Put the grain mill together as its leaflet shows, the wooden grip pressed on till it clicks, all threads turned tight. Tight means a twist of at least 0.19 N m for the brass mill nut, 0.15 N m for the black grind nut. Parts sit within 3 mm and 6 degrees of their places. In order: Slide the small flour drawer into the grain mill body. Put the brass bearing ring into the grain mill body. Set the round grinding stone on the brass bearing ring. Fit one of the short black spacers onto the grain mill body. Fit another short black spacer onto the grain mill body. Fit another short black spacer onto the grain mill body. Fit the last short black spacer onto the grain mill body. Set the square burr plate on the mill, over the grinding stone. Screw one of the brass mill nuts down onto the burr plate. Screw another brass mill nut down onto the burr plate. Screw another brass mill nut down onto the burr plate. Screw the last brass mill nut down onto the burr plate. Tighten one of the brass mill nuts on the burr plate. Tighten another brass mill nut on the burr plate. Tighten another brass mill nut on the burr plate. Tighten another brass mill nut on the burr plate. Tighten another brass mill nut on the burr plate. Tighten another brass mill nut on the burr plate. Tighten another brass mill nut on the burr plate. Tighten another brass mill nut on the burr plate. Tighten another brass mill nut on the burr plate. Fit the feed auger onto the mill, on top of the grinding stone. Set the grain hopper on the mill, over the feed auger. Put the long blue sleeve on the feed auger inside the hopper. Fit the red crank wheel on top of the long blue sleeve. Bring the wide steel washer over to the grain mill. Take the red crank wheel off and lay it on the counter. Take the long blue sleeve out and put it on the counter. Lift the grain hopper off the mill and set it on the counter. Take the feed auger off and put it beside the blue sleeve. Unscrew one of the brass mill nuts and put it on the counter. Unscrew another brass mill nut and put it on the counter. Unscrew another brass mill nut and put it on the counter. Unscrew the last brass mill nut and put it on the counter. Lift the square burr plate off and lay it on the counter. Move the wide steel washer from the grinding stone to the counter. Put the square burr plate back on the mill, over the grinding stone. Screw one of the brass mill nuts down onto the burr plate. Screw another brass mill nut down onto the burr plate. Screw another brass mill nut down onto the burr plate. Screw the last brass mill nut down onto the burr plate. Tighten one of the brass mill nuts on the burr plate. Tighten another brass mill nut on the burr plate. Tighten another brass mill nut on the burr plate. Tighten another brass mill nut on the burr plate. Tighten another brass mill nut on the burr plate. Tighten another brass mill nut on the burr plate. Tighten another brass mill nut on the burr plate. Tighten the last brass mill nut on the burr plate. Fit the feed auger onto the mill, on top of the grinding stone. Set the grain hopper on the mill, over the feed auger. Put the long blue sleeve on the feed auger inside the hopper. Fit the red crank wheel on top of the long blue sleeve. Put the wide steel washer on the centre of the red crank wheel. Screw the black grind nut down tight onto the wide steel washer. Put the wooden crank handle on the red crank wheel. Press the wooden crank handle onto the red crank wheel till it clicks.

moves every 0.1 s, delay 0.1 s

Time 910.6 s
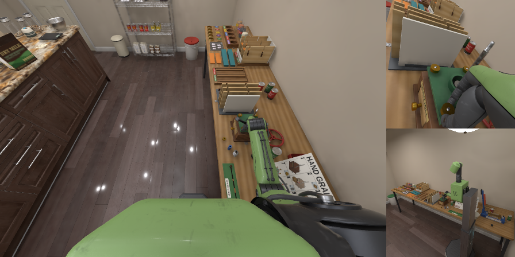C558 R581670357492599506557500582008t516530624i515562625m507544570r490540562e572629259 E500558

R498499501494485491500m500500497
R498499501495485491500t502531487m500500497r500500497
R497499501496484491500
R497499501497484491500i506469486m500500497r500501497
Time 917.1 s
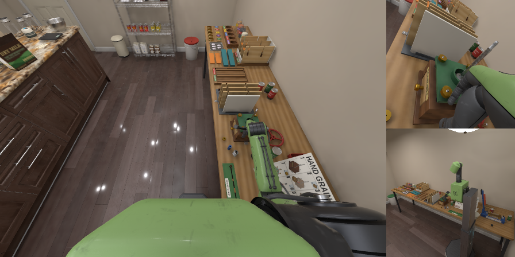C558 R581669348500600500547500588017t515523625i515567625m506543574r490540566e573630253 E500558

R499499514500498500500i500505501
R492500513500496500500i500505501
R486500510500495500500
R483499504500495500500i501499500
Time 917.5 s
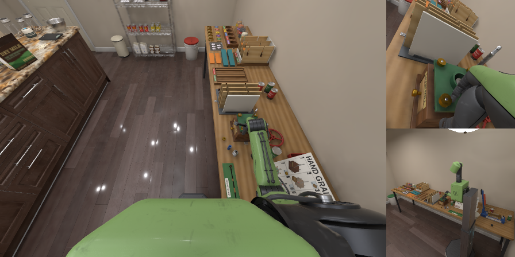C558 R580669353500600500546500589020t515523625i514574626m506543574r490540566e571629258 E500558

R484499497500495500500
R488500491500496500500i501495499
R493501487i501493499
R499501485500501500500i501491499
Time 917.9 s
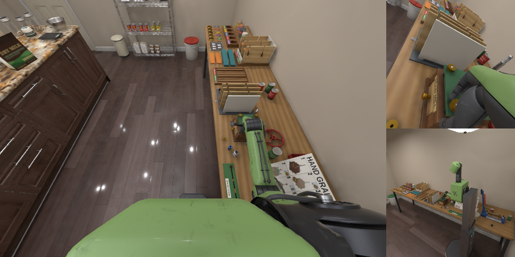C558 R576669353500600500540500592022t515523625i515577626m506543574r490540566e569630257 E500558

R505501485500503500500i500492499
R512501487499505500500i499493499
R517500491499506500500
R517500499500505500500i498502500
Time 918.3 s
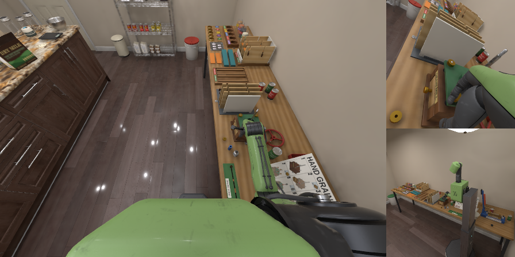C558 R577669348500600500542500591016t515523625i517565625m506543574r490540566e571631252 E500558

R513501507500504500500i499504501
R507500512
R502499513i499504501
R497499514500498500500i500505501
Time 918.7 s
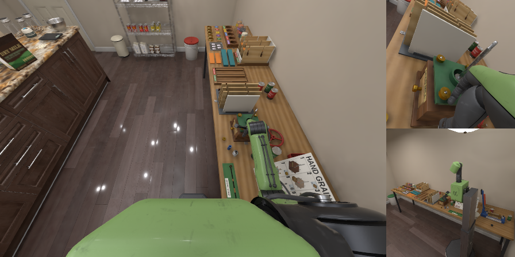C558 R581669350500600500548500588017t515523625i515567625m506543574r490540566e573629254 E500558

R492500513500496500500i500505500
R486500510500495500500
R482499504500494500500
R483499497500495500500i501496500
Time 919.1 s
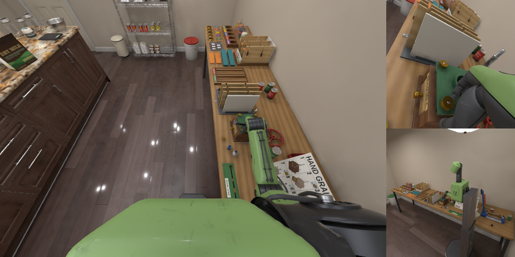C558 R579669354500600500544500590021t515523625i514576626m506543574r490540566e570629258 E500558

R488499490501497500500i501495500
R495500486i501494499
R500501485500500500500i500493499
R506501486499503500500i499492499
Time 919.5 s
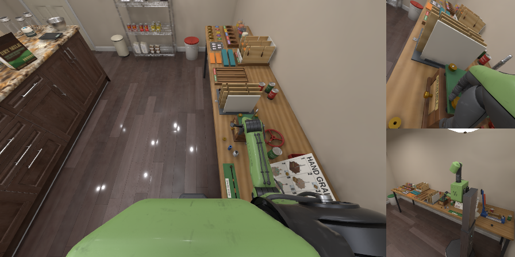C558 R575669351500600501540499592021t515523625i517574626m506543574r490540566e569631254 E500558

R512501488499505500500
R516500493500506500500
R517501499500505500500i498502500
R513501507500504500500i499503500
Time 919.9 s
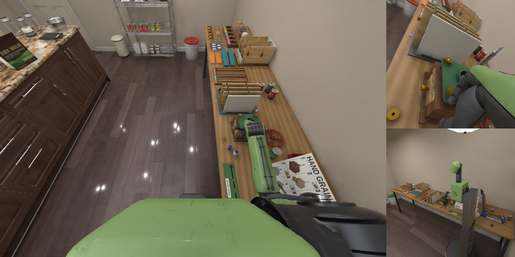C558 R578669348500600500544500590017t515523625i516566625m506543574r490540566e572630252 E500558

R508500512i499503500
R502499513i500503501
R497499514500498500500i500505501
R492499513500496500500i500505501
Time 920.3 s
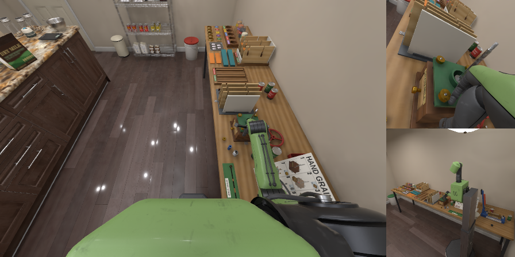C558 R582669351500600500547500588018t515523625i515568625m506543574r490540566e573629257 E500558

R486499511500495500500i501503500
R482499504500495500500i501499500
R483499497500495500500
R488500490i501495500
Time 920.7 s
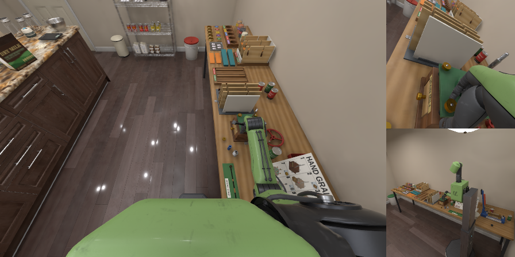C558 R577669354500600500542500591021t515523625i515576626m506543574r490540566e569630258 E500558

R494501486500498500500i501493499
R500501485500500500500i500493499
R506501486500503500500
R512500489500505500500i499495499
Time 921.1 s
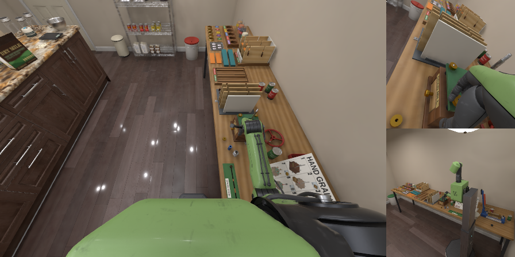C558 R575669350500600500540500592018t515523625i517570625m506543574r490540566e570631253 E500558

R516500492500506500500i498500500
R517501499499505500500
R513501506499504500500i498503501
R507499512i499503500
